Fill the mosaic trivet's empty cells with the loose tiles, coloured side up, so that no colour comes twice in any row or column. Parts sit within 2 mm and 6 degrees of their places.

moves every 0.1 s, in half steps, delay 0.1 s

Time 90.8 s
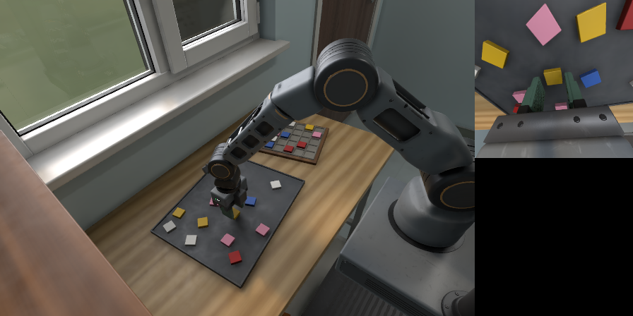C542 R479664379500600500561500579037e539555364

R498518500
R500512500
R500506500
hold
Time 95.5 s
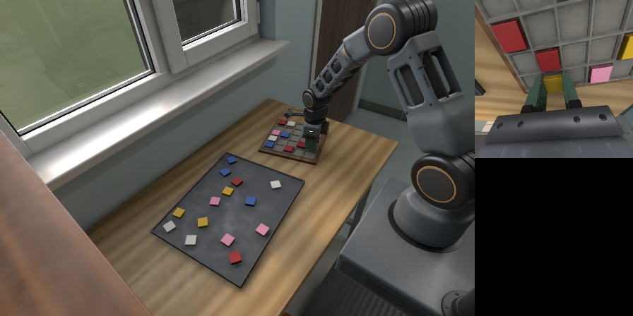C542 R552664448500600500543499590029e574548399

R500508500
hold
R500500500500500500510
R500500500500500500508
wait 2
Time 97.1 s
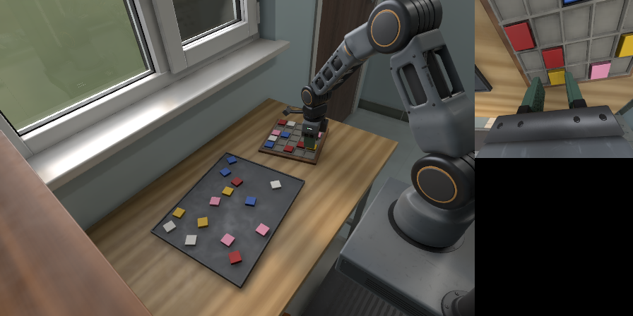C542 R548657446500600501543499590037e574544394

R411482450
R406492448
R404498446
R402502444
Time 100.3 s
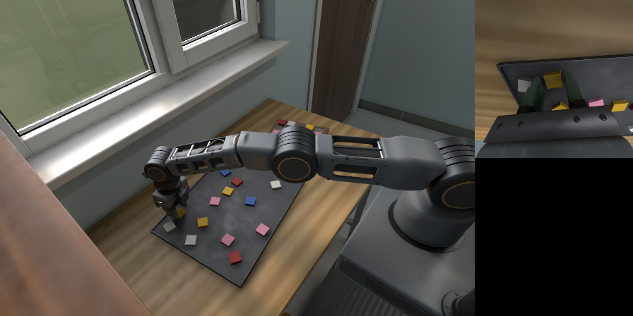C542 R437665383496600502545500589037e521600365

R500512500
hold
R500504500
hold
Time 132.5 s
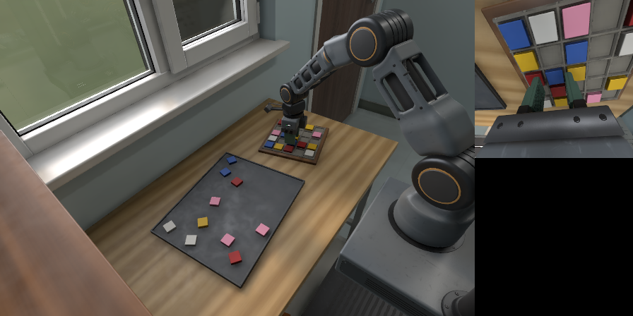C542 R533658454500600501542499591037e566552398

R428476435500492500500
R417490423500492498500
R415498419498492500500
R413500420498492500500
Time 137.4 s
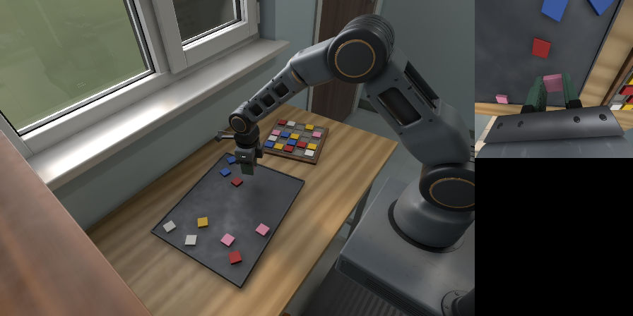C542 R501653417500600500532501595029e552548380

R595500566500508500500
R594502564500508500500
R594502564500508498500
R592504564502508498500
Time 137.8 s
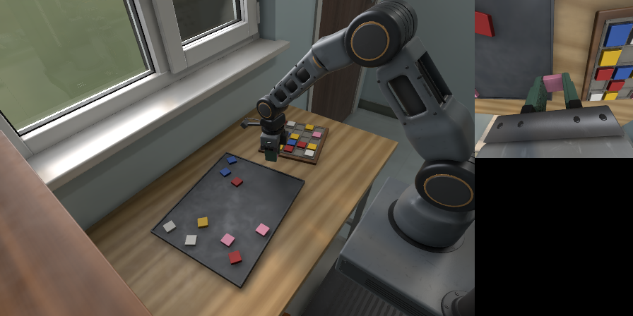C542 R521654431500600499537501593029e562545386

R584506561502508500500
R576510553500508500500
R563514544
R548518535500504498500
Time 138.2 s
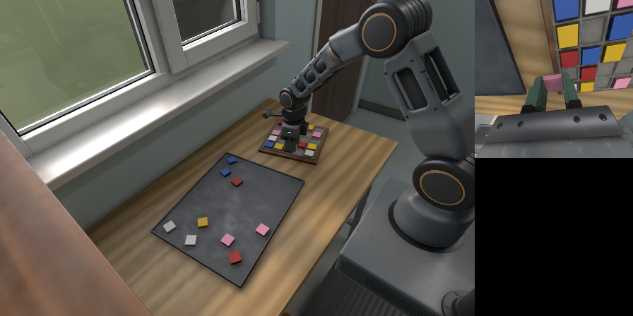C542 R536656441500600499541501591029e569545392

R530518522
R517516511502502500500
R506510504
hold
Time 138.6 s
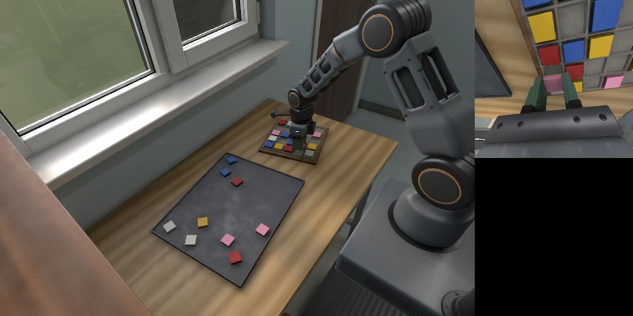C542 R539659444500600500543500590029e570547395

hold
hold
R500510500
R500520498
R500522498
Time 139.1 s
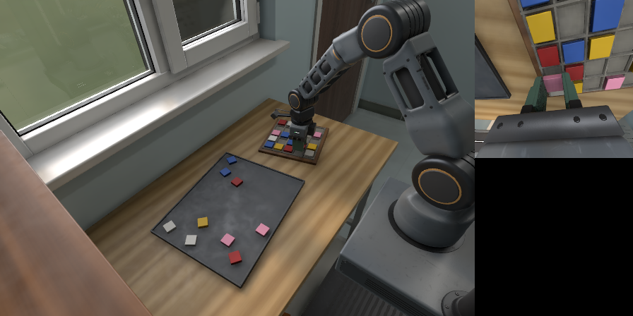C542 R539661443500600500543500590029e569548396

R500518500
R500512500
R500506500
hold
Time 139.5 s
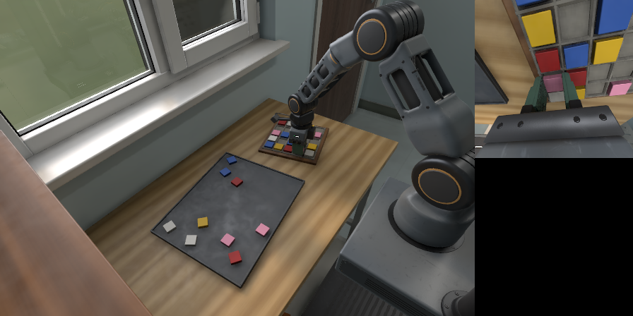C542 R539664443500600500543500590029e568549397

R500500500500500498510
R500500500500500498508
R500500500500500500500
hold
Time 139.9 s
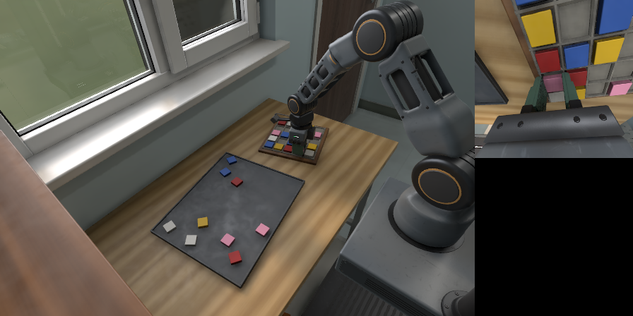C542 R539664443500600500543500591037e568549397

hold
hold
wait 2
R500490500
R498476496
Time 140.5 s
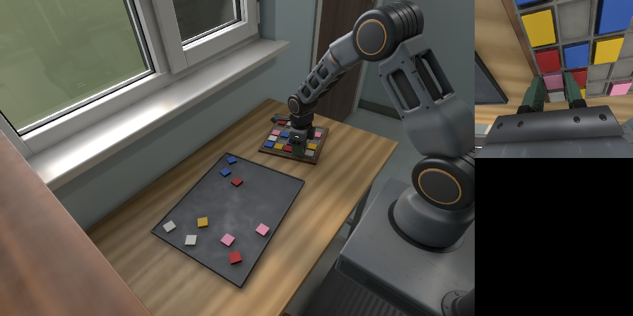C542 R539663444500600500543500590037e568549397

R491462485500502500500
R484456469500504500500
R472462442500506500500
R461472420500506500500
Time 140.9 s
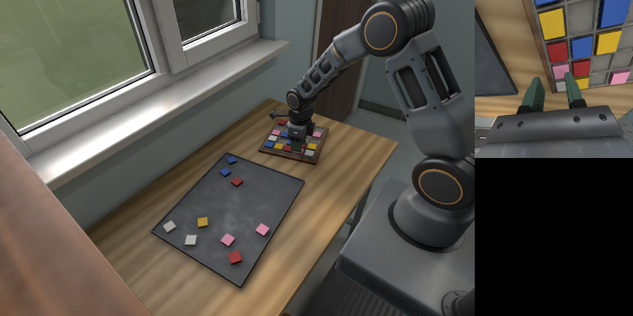C542 R535654435500600500546500589037e569543390

R454486405500506500500
R453496401500506500500
R453500399498508500500
R451500399498508500500
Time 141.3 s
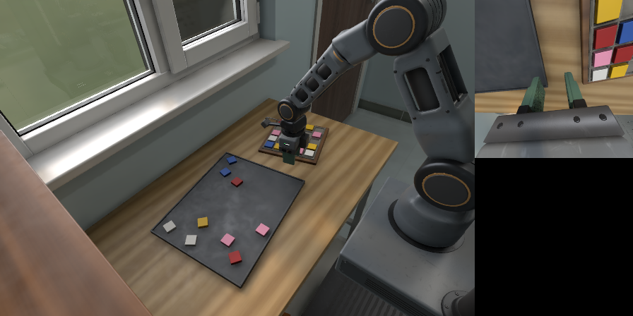C542 R526653417500600500549499587037e566539379

R451500399498508500500
R451500399500508500500
R449500399500508500500
R451502399498506500500
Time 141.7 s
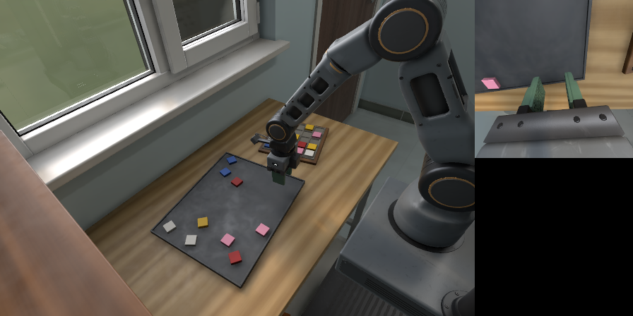C542 R515653393501600501555499584037e562537369

R451504401498506500500
R452508403498508502500
R454512409
R461516420500506500500
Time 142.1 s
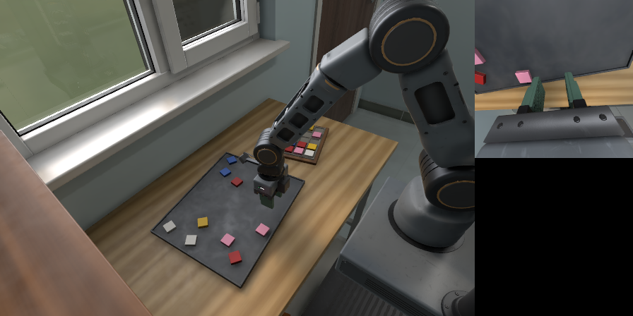C542 R505655373500600500558500581037e557538361

R470522438500506500500
R477528453
R486526473498502500500
R493522488
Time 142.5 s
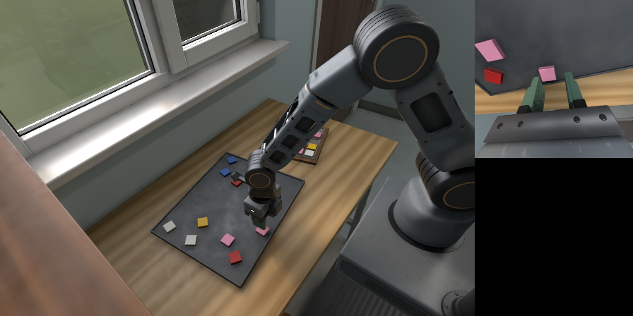C542 R501659365500600500560500580037e551542357

R498512496
hold
hold
hold
R496502498
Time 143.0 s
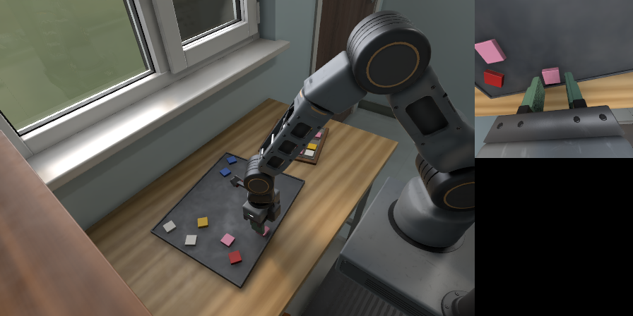C542 R501661364500600500561500580037e550543357

R492502495
hold
R498500498
hold
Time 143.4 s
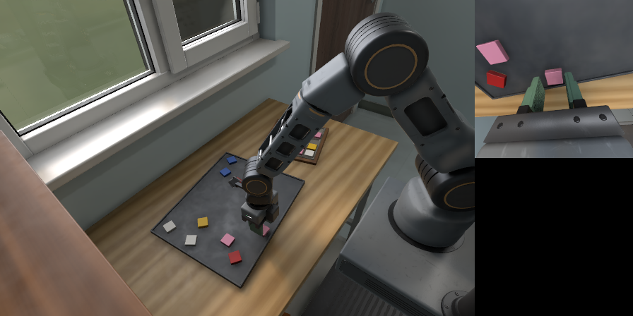C542 R500661364500600500561500580037e549543357

hold
R502510500500504500500
R504520500500506500500
R502522500
R500518500
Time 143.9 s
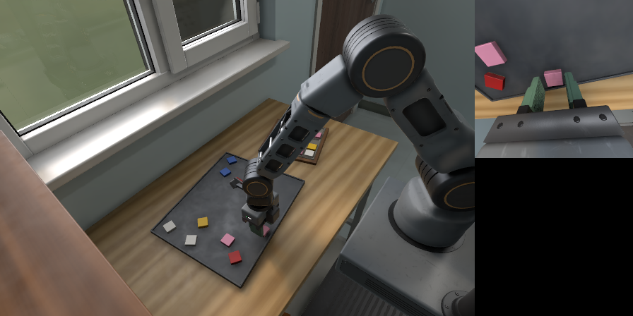C542 R500664364500600500563500578037e547545357

R500512500
R500506500
hold
hold
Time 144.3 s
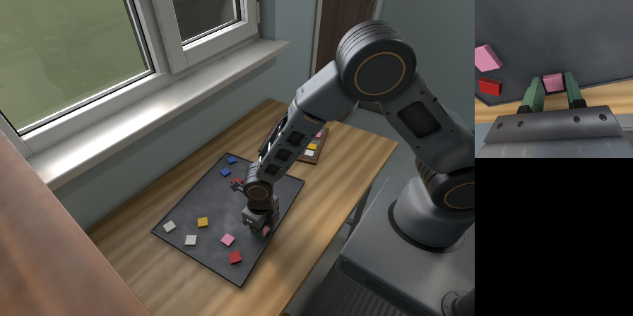C542 R500666364500600500563500578037e546546357

R500500502500500500488
hold
R500500500
hold
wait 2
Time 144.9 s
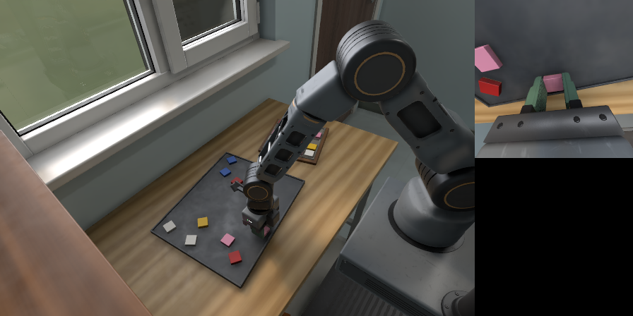C542 R500666364500600500563500578029e546546357

hold
R500500500500500500495
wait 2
R500490500
R500476502
R503458512
R508448528500498500500
R516452555500494500500
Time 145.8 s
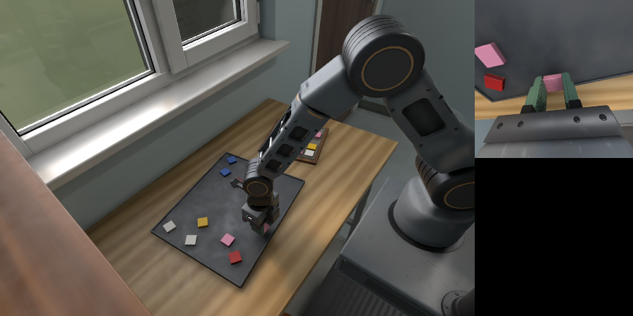C542 R501659366500600500562500578029e552541358

R523462581500492500500
R527478600500492500500
R527492606500494500500
R527500608502494500500
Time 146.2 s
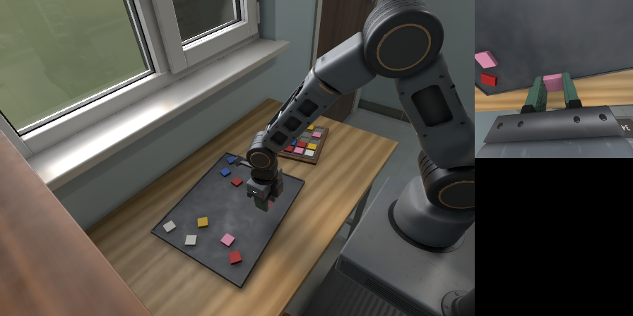C542 R505653383500600499558501581029e557539366

R529500610502492500500
R529500610502492500500
R529502610500492500500
R529502610500492500500
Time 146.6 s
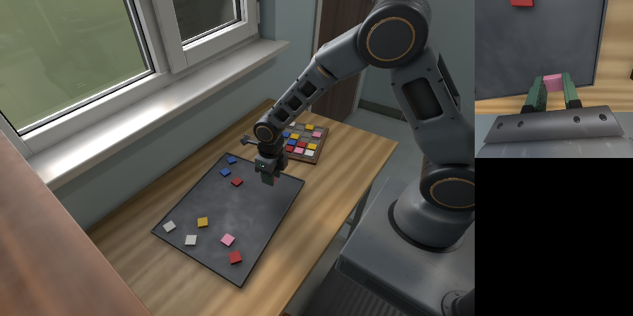C542 R512653408500600499553501585029e560541376

R529502610502492500500
R527502610502494500500
R527502610502494500500
R529502610500492500500
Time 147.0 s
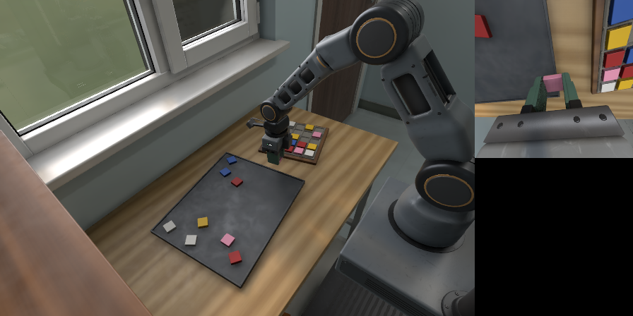C542 R518653428500600499550501587029e561546387

R529504606500492500500
R525508599502494500500
R522512587502494500500
R519516571
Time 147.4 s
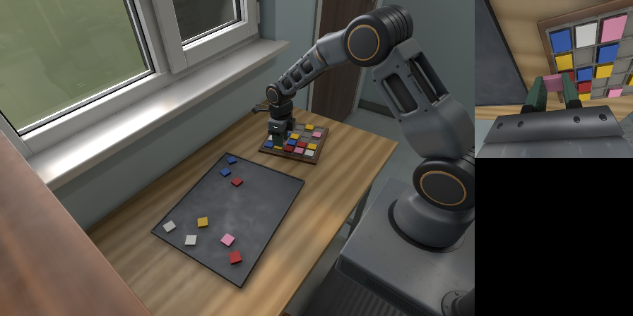C542 R524655452500600499545501590029e563553398

R514518555500496500500
R508518534
R503516518502498500500
R503510508
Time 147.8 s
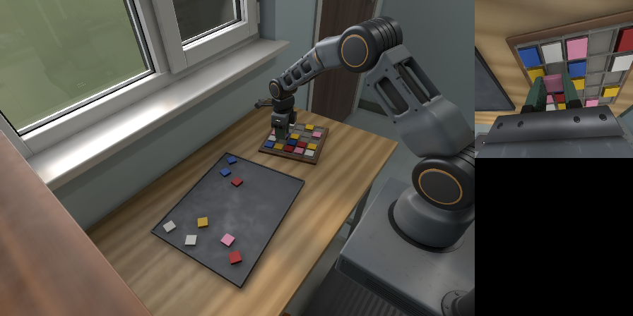C542 R526659460500600499543501590029e563558403

R500504502
hold
hold
R500510500
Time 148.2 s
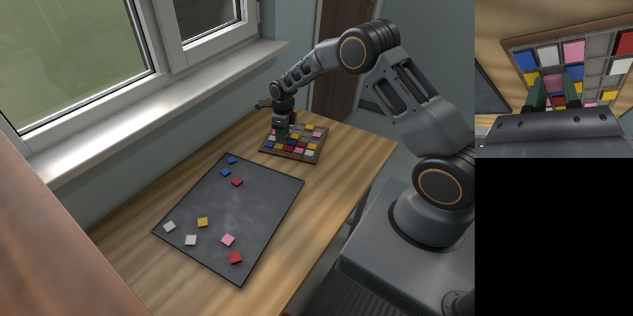C542 R526659460500600500543500590029e563559403

R500518500
R500522500
R498516500502500500500
R500510500
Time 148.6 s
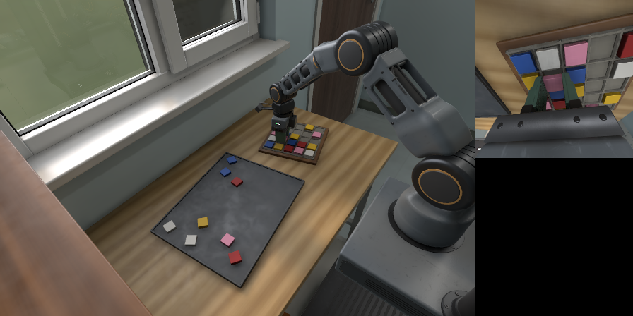C542 R526663460500600500543500590029e562561404

R500506500
hold
R500502500500500500510
R500502500500500500508
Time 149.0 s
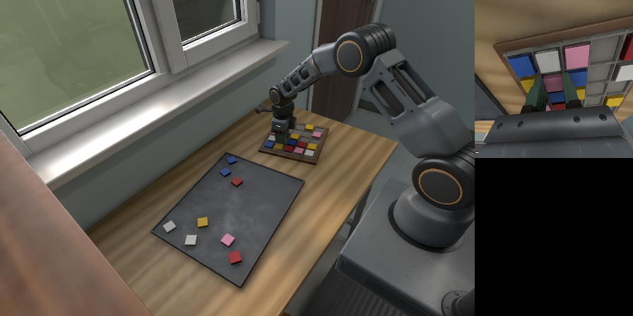C542 R526664460500600501543499590029e562561404

hold
hold
hold
hold
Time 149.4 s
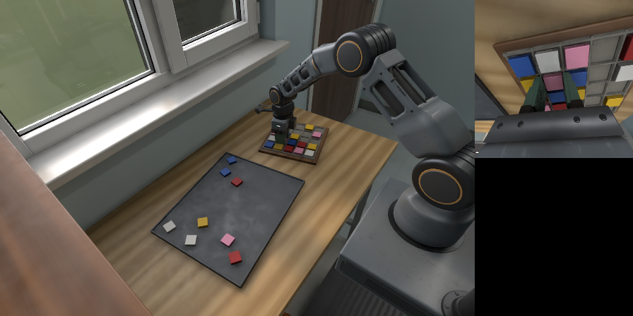C542 R526664460500600501543499591037e562561404

hold
hold
R500490498
R498478496500502500500
R489462487500508500500
